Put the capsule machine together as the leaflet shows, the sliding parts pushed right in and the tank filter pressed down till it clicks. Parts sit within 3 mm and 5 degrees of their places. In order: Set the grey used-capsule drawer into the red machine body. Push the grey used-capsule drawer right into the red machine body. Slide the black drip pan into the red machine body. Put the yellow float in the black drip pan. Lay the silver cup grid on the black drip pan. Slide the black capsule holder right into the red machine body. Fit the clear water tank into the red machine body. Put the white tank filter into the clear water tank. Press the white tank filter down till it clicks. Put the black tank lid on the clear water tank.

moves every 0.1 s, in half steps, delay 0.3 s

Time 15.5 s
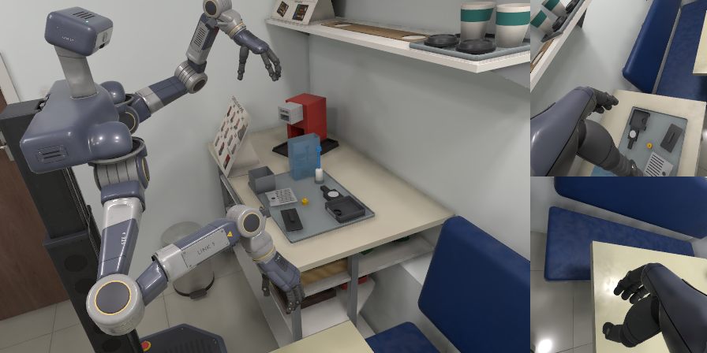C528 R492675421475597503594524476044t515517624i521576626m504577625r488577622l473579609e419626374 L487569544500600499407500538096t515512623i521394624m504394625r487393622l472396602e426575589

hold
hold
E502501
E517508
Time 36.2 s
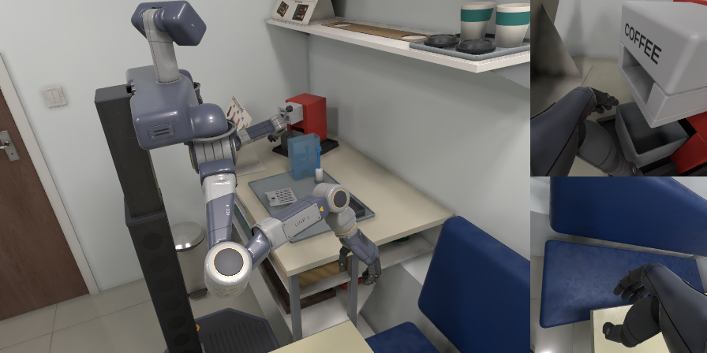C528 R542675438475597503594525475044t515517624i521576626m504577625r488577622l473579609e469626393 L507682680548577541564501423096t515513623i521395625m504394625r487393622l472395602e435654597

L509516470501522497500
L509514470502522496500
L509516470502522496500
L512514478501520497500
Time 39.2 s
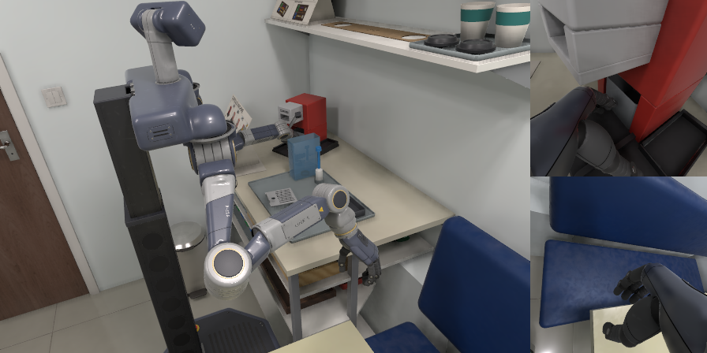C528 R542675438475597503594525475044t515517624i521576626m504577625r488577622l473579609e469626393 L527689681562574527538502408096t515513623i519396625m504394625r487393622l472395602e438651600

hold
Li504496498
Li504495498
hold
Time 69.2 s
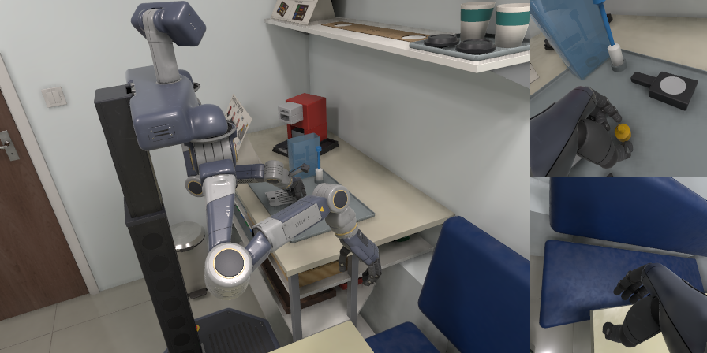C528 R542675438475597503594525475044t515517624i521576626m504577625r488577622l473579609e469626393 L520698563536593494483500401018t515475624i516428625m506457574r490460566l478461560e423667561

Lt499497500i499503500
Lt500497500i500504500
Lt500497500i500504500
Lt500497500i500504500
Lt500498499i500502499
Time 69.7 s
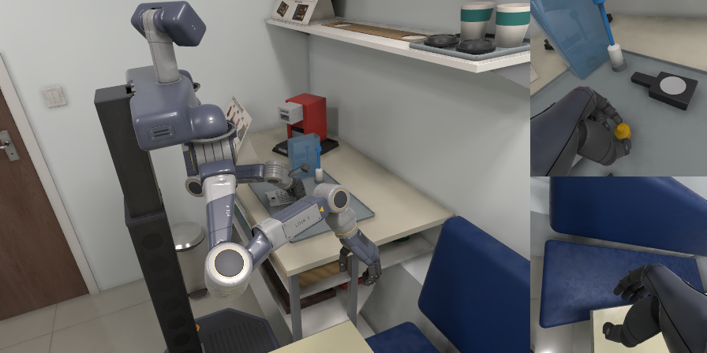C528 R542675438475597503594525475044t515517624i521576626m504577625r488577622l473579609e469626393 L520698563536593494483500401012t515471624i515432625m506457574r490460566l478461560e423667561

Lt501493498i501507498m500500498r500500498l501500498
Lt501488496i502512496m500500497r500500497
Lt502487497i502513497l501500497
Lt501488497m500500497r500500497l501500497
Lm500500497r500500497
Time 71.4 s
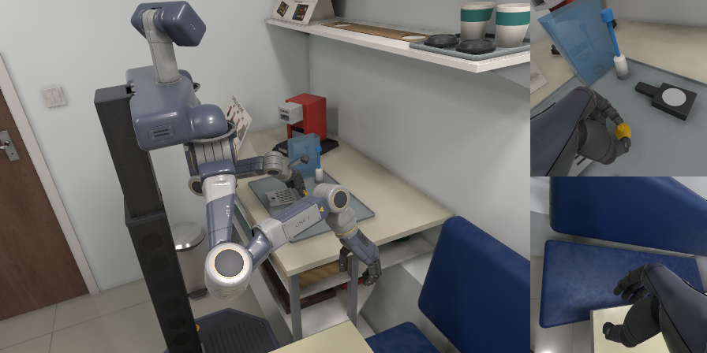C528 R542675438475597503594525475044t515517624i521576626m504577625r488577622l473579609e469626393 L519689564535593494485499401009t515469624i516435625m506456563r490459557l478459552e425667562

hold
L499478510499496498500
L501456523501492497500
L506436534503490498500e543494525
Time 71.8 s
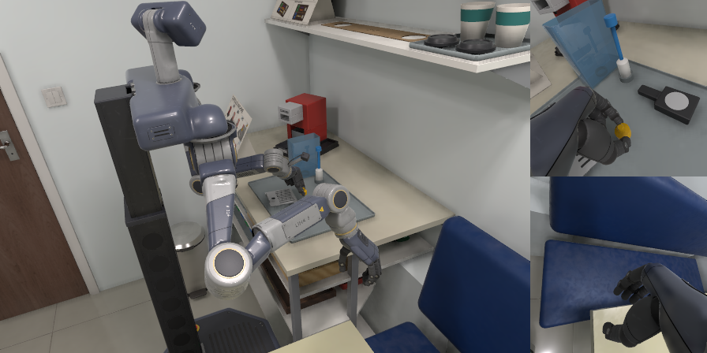C528 R542675438475597503594525475044t515517624i521576626m504577625r488577622l473579609e469626393 L519688565535594495487500401010t515469624i516435625m506455562r490458556l478458551e426667562

L510420544503488498500e556490530
L509416554505488497500
L508418559505490497500
L504424567505488497500
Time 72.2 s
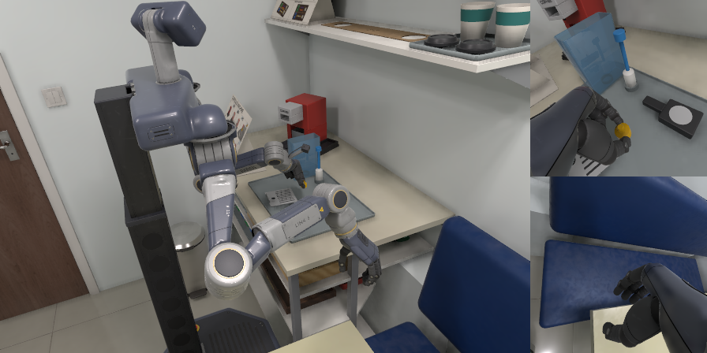C528 R542675438475597503594525475044t515517624i521576626m504577625r488577622l473579609e469626393 L520679569536593498492501400010t515469624i516435625m506455562r490458556l478458551e431666565

L499432575503488498500
L491442585503488498500
L485452589503488498500
L481462591503488498500
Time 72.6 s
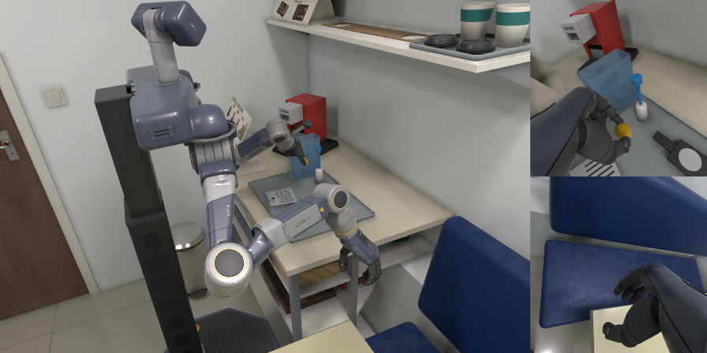C528 R542675438475597503594525475044t515517624i521576626m504577625r488577622l473579609e469626393 L522660584539592505502505400010t515469624i516435625m506455562r490458556l478458551e445662572

L477472592503488498500e500492529
L476482590503488498500e494494528
L475490589501486497500
L472496585501486497500
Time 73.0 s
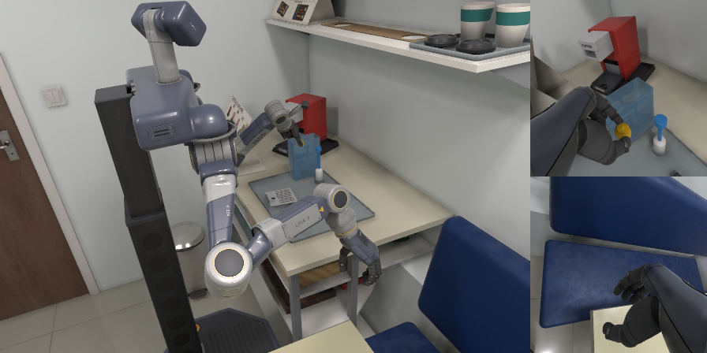C528 R542675438475597503594525475044t515517624i521576626m504577625r488577622l473579609e469626393 L520650604539591510511507401010t515469624i516435625m506455562r490458556l478458551e447660577

L472504585502486499500
L469512588499484498500
L467520589499482498500
L467530589499480498500
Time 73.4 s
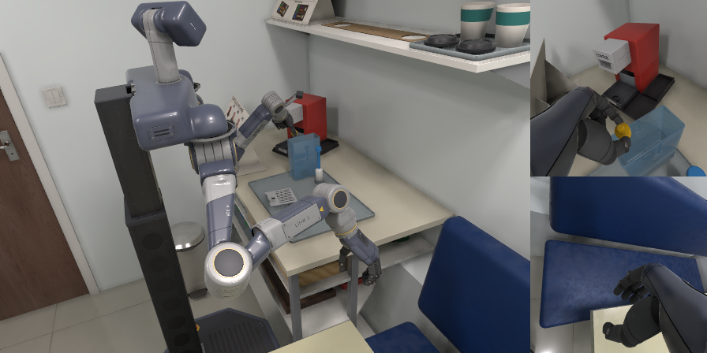C528 R542675438475597503594525475044t515517624i521576626m504577625r488577622l473579609e469626393 L515648622539591514520507402010t515469624i516435625m506455562r490458556l478458551e445659581

L466540587497478499500
L469548583497476499500e490498514
L471556579497476499500e491496515
L475562574497476499500
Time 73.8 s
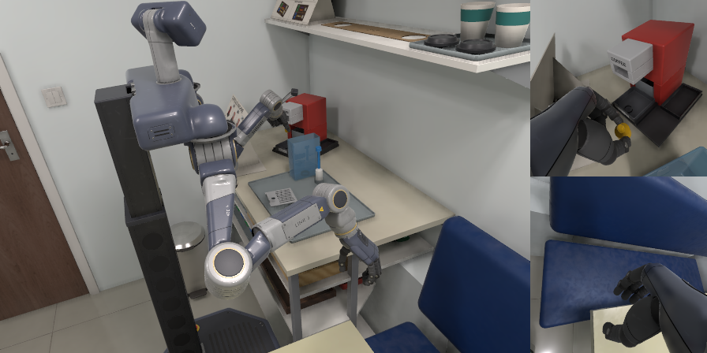C528 R542675438475597503594525475044t515517624i521576626m504577625r488577622l473579609e469626393 L509653641538591518532506406010t515469624i516435625m506455562r490458556l478458551e443659583

L480568571497476499500
L488572568497476499500
L497572564497476499500
L507564558497480499500
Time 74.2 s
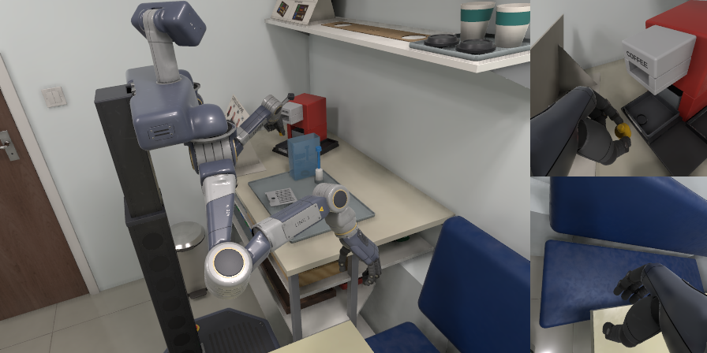C528 R542675438475597503594525475044t515517624i521576626m504577625r488577622l473579609e469626393 L502667661533592522551503414010t515469624i516435625m506455562r490458556l478458551e442658587

L515554548497486499500
L518540534500490500500
L518524519
L510510508502498499500
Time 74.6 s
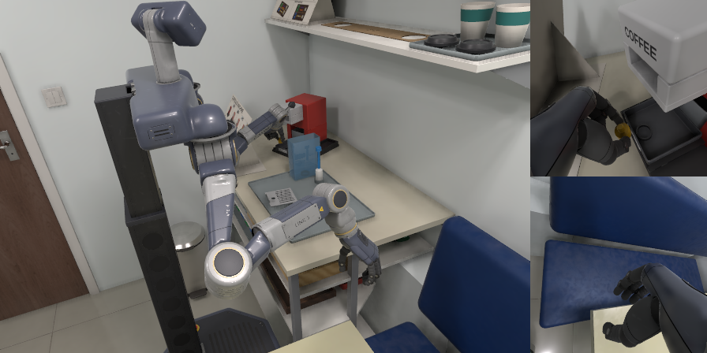C528 R542675438475597503594525475044t515517624i521576626m504577625r488577622l473579609e469626393 L502682675530592525564500423010t515469624i516435625m506455562r490458556l478458551e447654592

hold
hold
hold
hold
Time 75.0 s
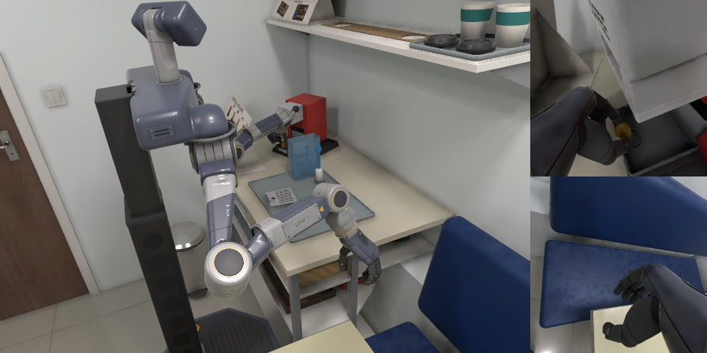C528 R542675438475597503594525475044t515517624i521576626m504577625r488577622l473579609e469626393 L505687679529592526567500426010t515469624i516435625m506455562r490458556l478458551e450652594

hold
L501500497
hold
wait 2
L498498501498500501500
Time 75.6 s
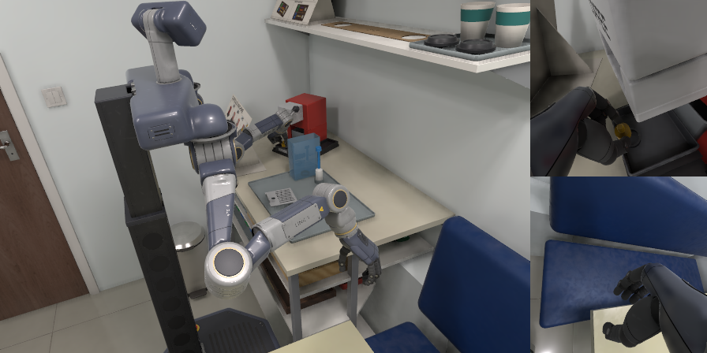C528 R542675438475597503594525475044t515517624i521576626m504577625r488577622l473579609e469626393 L505687679529592526567500425010t515469624i516435625m506455562r490458556l478458551e450652594

L499500503497502502500
L501502502497502502500
L498502501498502504500
L499504503
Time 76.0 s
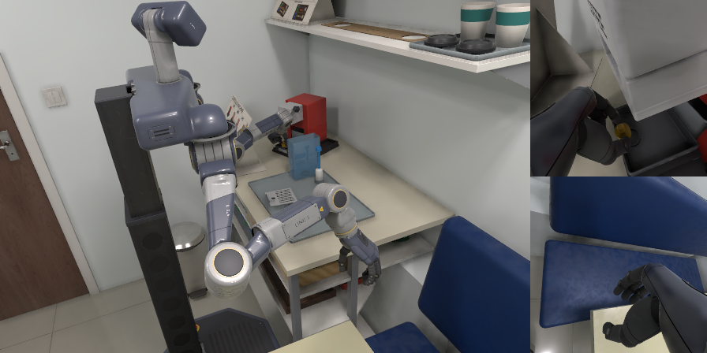C528 R542675438475597503594525475044t515517624i521576626m504577625r488577622l473579609e469626393 L506687679528593525566500425010t515469624i516435625m506455562r490458556l478458551e450651594

L502504503
L504506502t501489497i501513496r500499500
L502506503
L502506503
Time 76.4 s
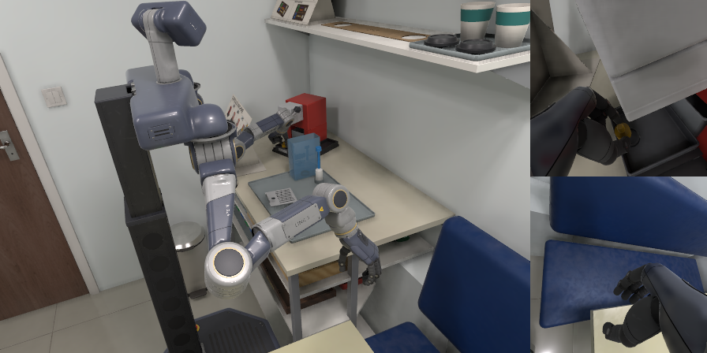C528 R542675438475597503594525475044t515517624i521576626m504577625r488577622l473579609e469626393 L506688680527593523566500424010t515469624i516435625m506455562r490458556l478458551e451650595

L502506503
L501506502
L500508500
L499510498
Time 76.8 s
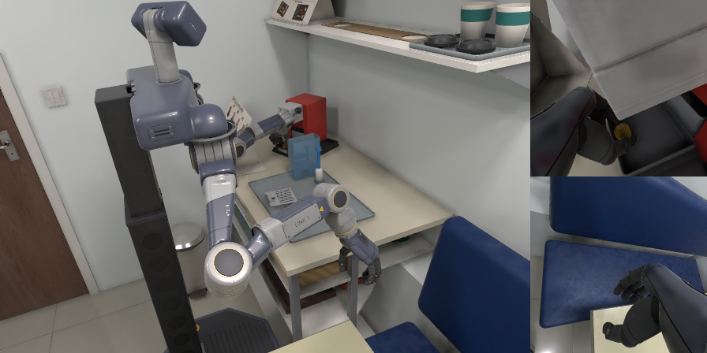C528 R542675438475597503594525475044t515517624i521576626m504577625r488577622l473579609e469626393 L507690680527593524566500424010t515469624i515435625m506455562r490457556l478458551e452650595

L497510499
L497508499
L497508499
L497506499
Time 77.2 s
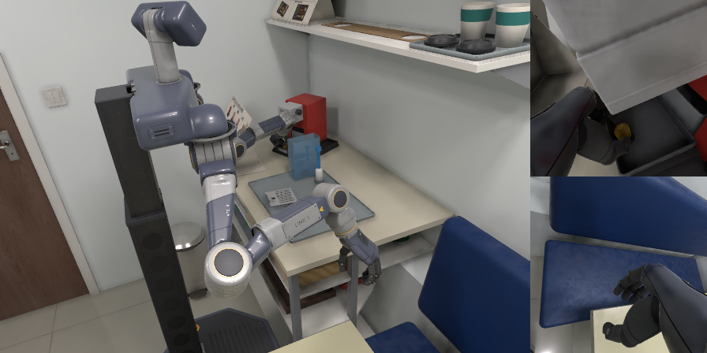C528 R542675438475597503594525475044t515517624i521576626m504577625r488577622l473579609e469626393 L507692681527593524566500424010t515469624i515435625m506455562r490457556l478458551e452649596

hold
hold
L499500498
hold
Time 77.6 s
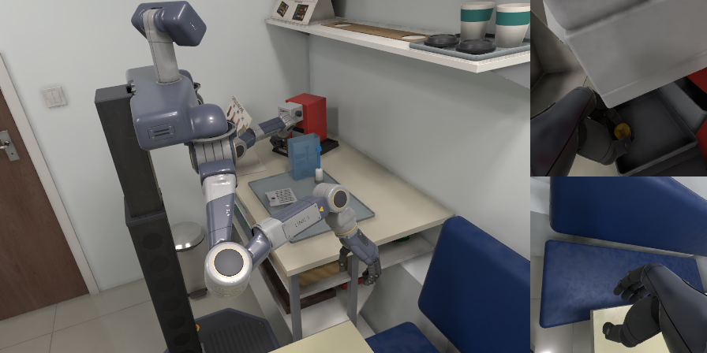C528 R542675438475597503594525475044t515517624i521576626m504577625r488577622l473579609e469626393 L507694681527593524566500424010t515469624i515435625m506455562r490457556l478458551e452650595

Lt500494499i501506499
Lt500501500i500501500
Lt500501500i500498500
Lt500502500i500497500
Lt500503500i500496500
Lt500506500i500495500m500501503r500501502l500501501
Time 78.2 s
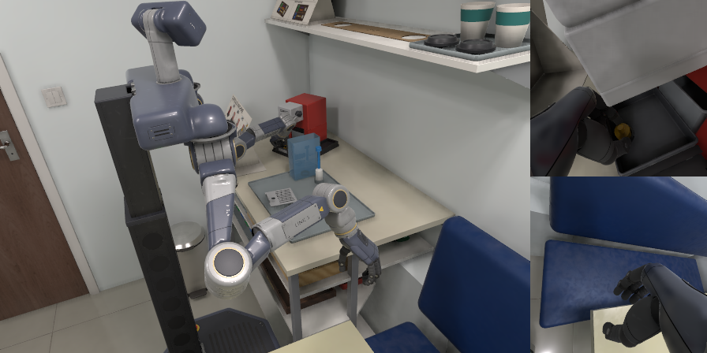C528 R542675438475597503594525475044t515517624i521576626m504577625r488577622l473579609e469626393 L507694680527593524566500424012t515471624i515435625m506455562r490457556l478458551e452650595

Lm500502507r500500504l501503503
Lt500504500m500502507r500501504l501502506
Lm500501507r500503504l501502505
Lm500500502r500502504l500500502
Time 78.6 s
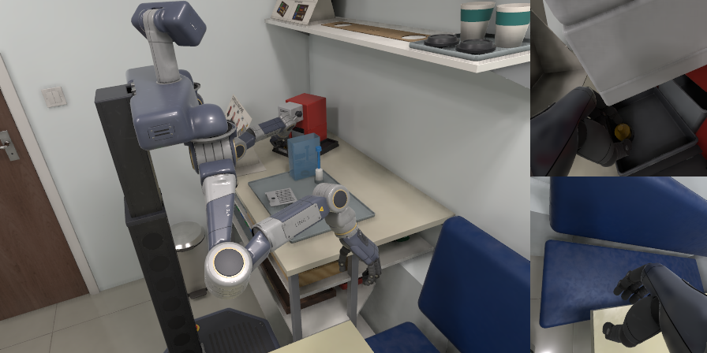C528 R542675438475597503594525475044t515517624i521576626m504577625r488577622l473579609e469626393 L507694680527593524566500424017t515474624i515430625m506455563r490457556l478458551e452650595

L494490499m500500502r500501505l500500502
L491474494m500500502
L486460490l501501502
L485452488m500500502l501500502
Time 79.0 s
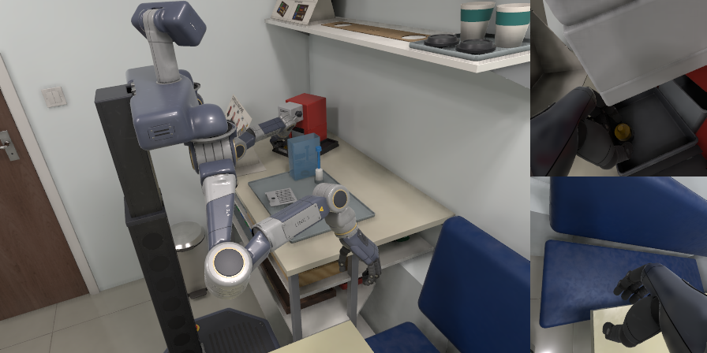C528 R542675438475597503594525475044t515517624i521576626m504577625r488577622l473579609e469626393 L507694680527593524566500424021t515478624i515428625m506457571r490460563l478461556e452650595

L485452484m500499502
L485454481498500501500
L490462481
L494472480
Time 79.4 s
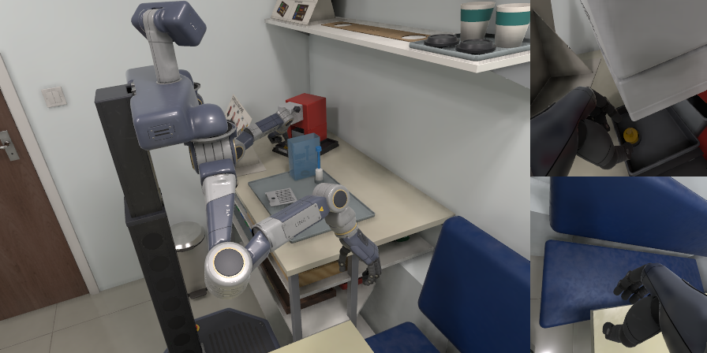C528 R542675438475597503594525475044t515517624i521576626m504577625r488577622l473579609e469626393 L505685678527593524565500424021t515478624i515428625m506457573r490460566l479461559e450652594

L496484483498502501500
hold
L499498498500500500500
hold
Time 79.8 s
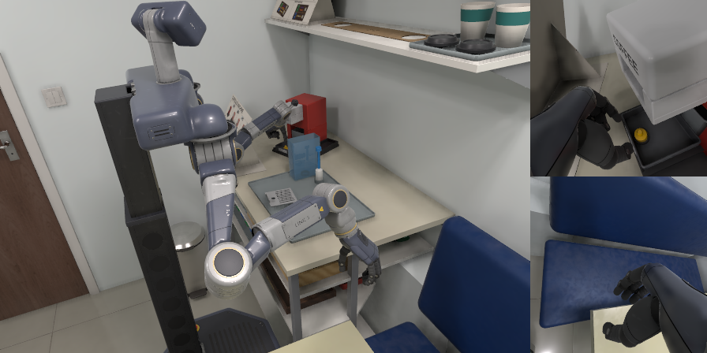C528 R542675438475597503594525475044t515517624i521576626m504577625r488577622l473579609e469626393 L503677674527594523565500424021t515478624i515428625m506456574r490460566l479461559e449653592

hold
R497496499 L497496499e494494506
R497484499e503486501 L497486499e494484506
R497468499e503470501 L498470501e499470503
R497456499e504460499 L498456501e503460501
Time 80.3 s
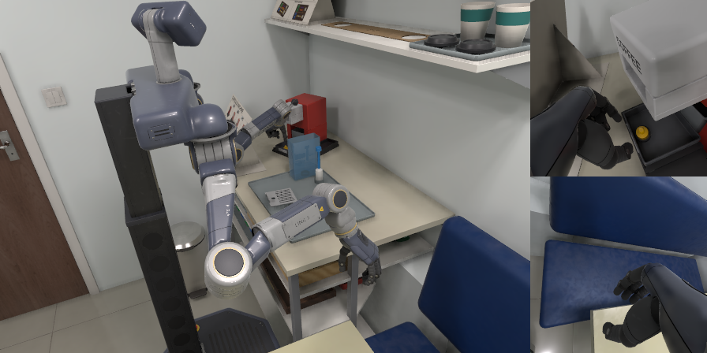C528 R542675438475597503594525475044t515517624i521576626m504577625r488577622l473579609e469626393 L503677673526594523565500424021t515478624i515428625m506456574r490460566l479461559e449652593

R497448499e504456499 L497446499e504456502
R500452500e504458499 L497452499e501458502
R500458500e504460499 L497458499e501458502
R497462499e503462501 L497462499e500460500
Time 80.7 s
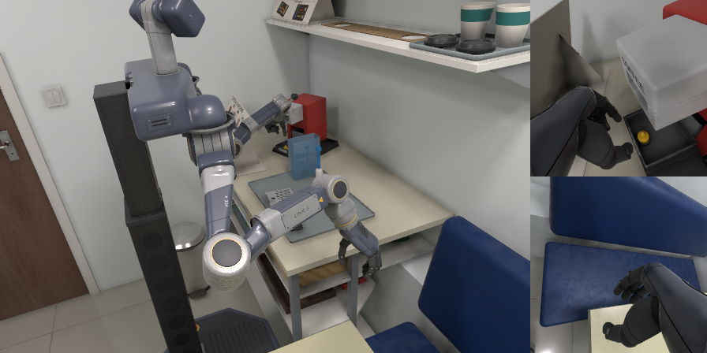C528 R542667438475597503594525475044t515517624i521576626m504577625r488577622l473579609e469620393 L503669674526594523565500424021t515478624i515428625m506456574r490460566l479461559e449647593

R497460499e501462502 L499460498e500460500
R497460499e503460501 L497460499e502458499
R497460499e503458501 L498460501e502458499
R497466499e501462502 L498466501e500460500
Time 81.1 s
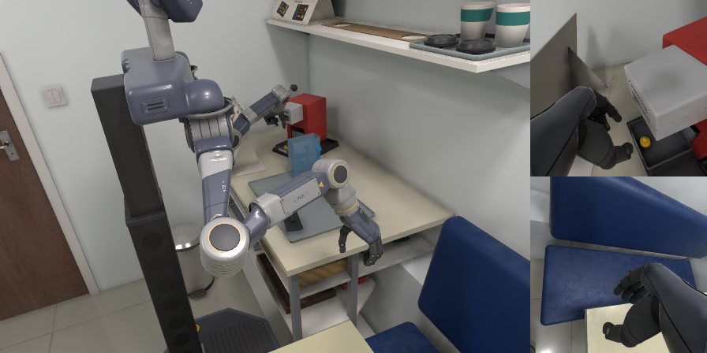C528 R542657438475597503594525475044t515517624i521576626m504577625r488577622l473579609e469609393 L503659673526594523565500424021t515478624i515428625m506456574r490460566l479461559e449636594

R497476499e499470503 L497476499e499466498
hold
hold
hold
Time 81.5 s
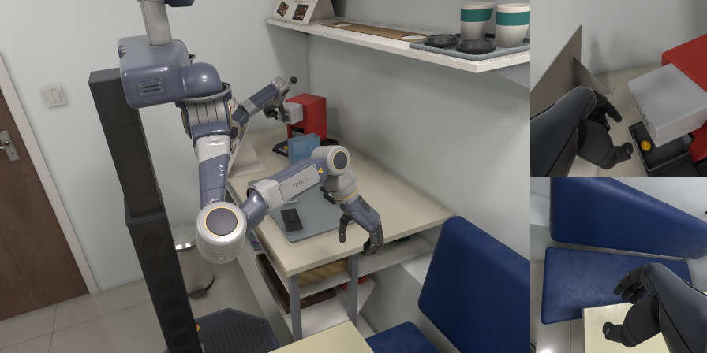C528 R542650438475597503594525475044t515517624i521576626m504577625r488577622l473579609e469602393 L503652674526594523565500424021t515478624i515428625m506456574r490460566l479461559e449629593

L500496500
hold
L497496492t500507500i500494500
L497490473500502500500t500515500i500485500
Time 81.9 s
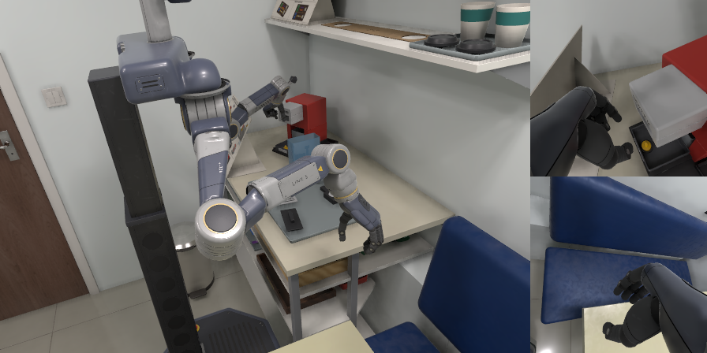C528 R542649438475597503594525475044t515517624i521576626m504577625r488577622l473579609e469601393 L503652673526594523565500424021t515478624i515428625m506456574r490460566l479461559e448627593

L499486451t500519500i500481500
L501486425498504501500
L503488407498504504500i500494500
L502490398498504504500
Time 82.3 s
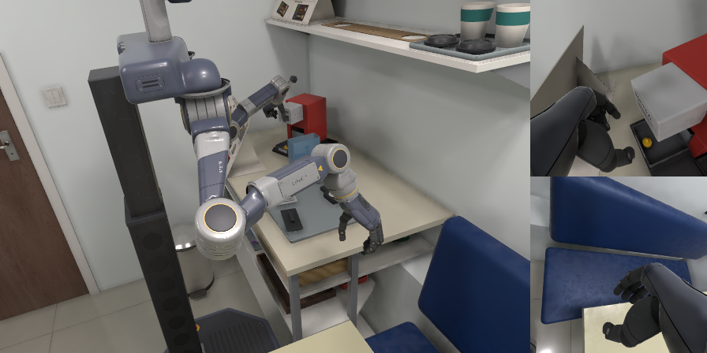C528 R542649438475597503594525475044t515517624i521576626m504577625r488577622l473579609e469601393 L503650670527594522564500424036t515488624i515418626m506456574r490460566l479461559e448628592

L504494397499504503500
L502498398498504504500
L500500399498504504500
L499504400498506504500
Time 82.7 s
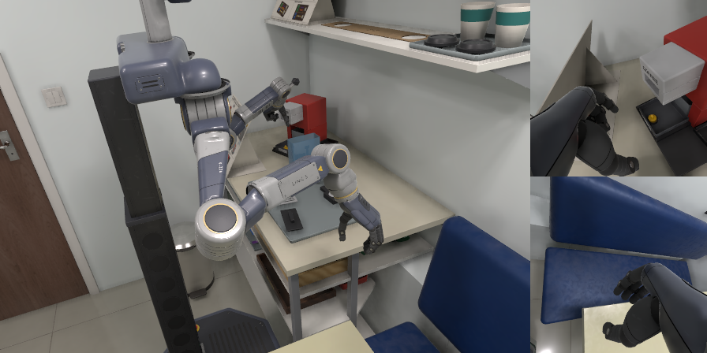C528 R542649438475597503594525475044t515517624i521576626m504577625r488577622l473579609e469601393 L504648646525594521562501422051t515498624i515408625m506456574r490460566l479461559e444634581

L494510401497508502500
L487518403497510502500
L475528408496514501500
L459534417497516499500
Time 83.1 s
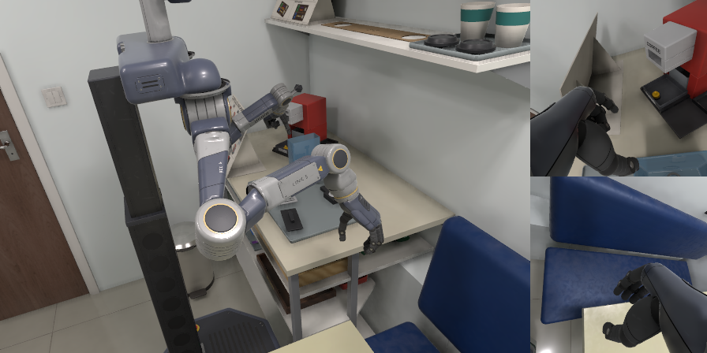C528 R542649438475597503594525475044t515517624i521576626m504577625r488577622l473579609e469601393 L503649624524595518558501419051t515498624i515408626m506456574r490460566l479461559e440637573

L448538424498520497500
L438542431498522497500
R498498501 L435548438497522499500
L439554440498520501500
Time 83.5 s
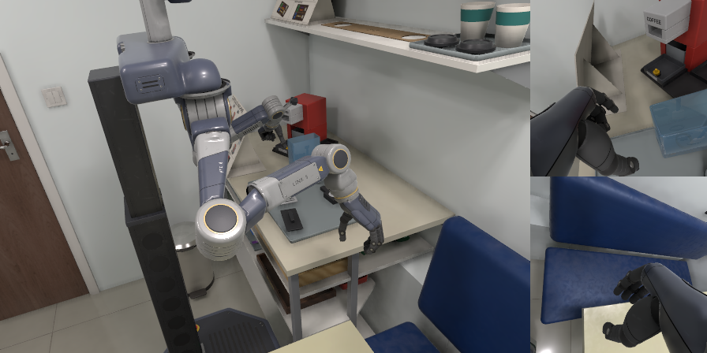C528 R542649438475597503594525475044t515517624i521576626m504577625r488577622l473579609e469601393 L496656604527595514548499412051t515498624i515408626m506456574r490460566l479461559e425641561

L449560438498520501500e408472436
L465560432498518504500
L479556428499516506500
L494548432502514506500
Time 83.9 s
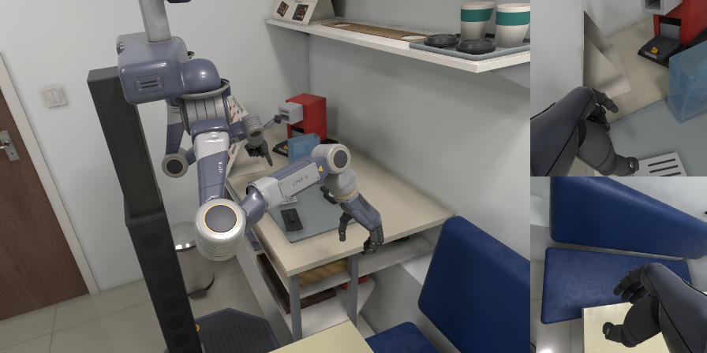C528 R542649438475597503594525475044t515517624i521576626m504577625r488577622l473579609e469600393 L483668590528596508533498406051t515498624i515408626m506456574r490460566l479461559e402637547

L504540445501510504500
L507536464499506503500
L506528484499504503500
L502514496
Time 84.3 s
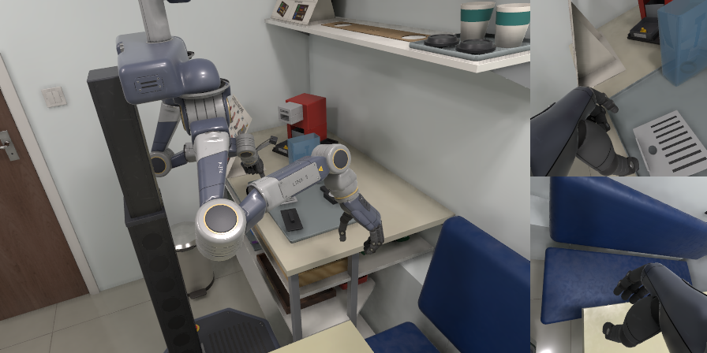C528 R542649438475597503594525475044t515517624i521576626m504577625r488577622l473579609e469600393 L481679575525597506523500403051t515498624i515408626m506456574r490460566l479461559e396635545

hold
hold
hold
hold
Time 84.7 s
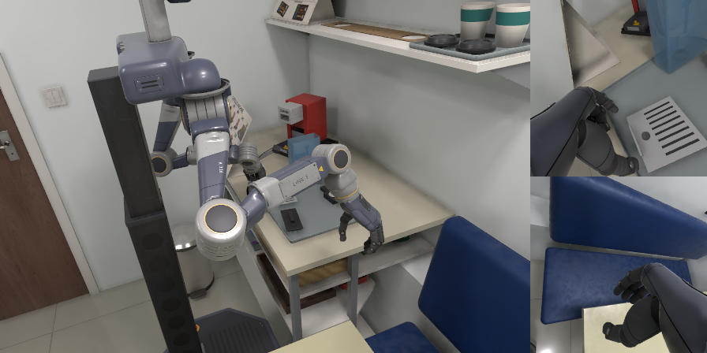C528 R542649438475597503594525475044t515517624i521576626m504577625r488577622l473579609e469600393 L482683573524597505521500402051t515498624i515408626m506456574r490460566l479461559e397636546

hold
L497500502
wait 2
L501520502
L504540502
L504546502
L504544502
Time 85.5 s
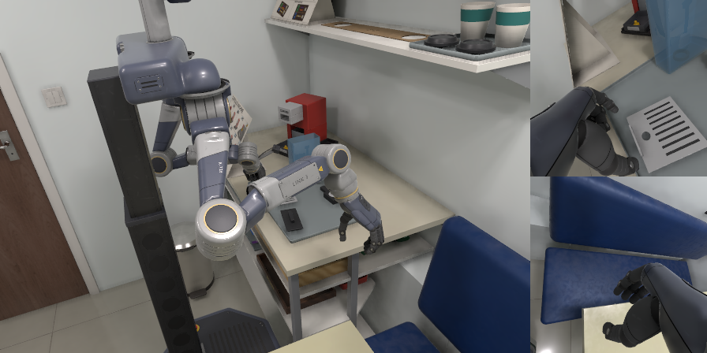C528 R542649438475597503594525475044t515517624i521576626m504577625r488577622l473579609e469600393 L482685573524597505521500402051t515498624i515408626m506456574r490460566l479461559e397636546

L501538502
L501530502
L499518503
hold
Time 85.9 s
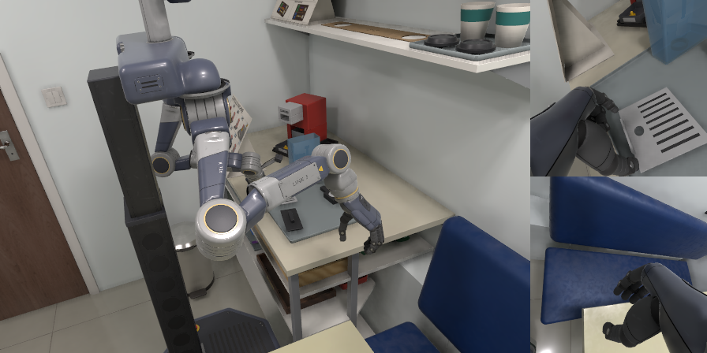C528 R542649438475597503594525475044t515517624i521576626m504577625r488577622l473579609e469600393 L484693573524597505521500402051t515498624i515408626m506456574r490460566l479461559e399636547

hold
hold
Lt500493500i500504500
hold
Lt500494500i500504500
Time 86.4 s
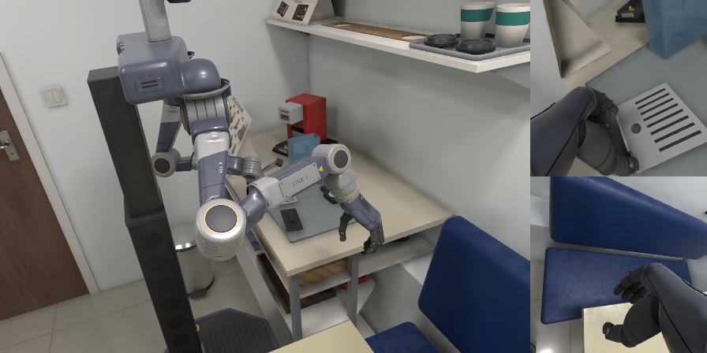C528 R542649438475597503594525475044t515517624i521576626m504577625r488577622l473579609e469600393 L484697574524597505521500402051t515498624i515408626m506456574r490460566l479461559e399637547

Lt500494500i500504500
Li500504500
Lt500495500i500504500
Li500505500
Lt500501500i500501500
